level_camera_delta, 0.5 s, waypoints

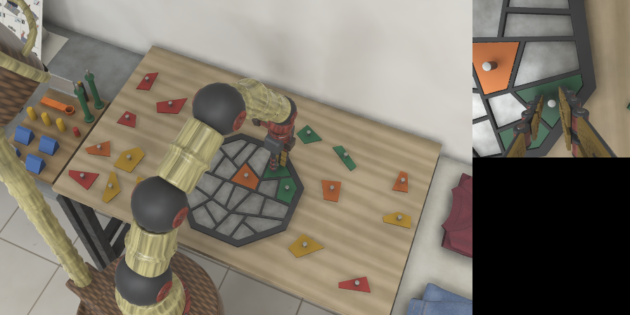R 118 1517 923, 1 100 0, 57 0 82, 25. Base. Camera 1550, -1 85 53, 100 1 0

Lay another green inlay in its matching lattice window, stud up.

R516468502
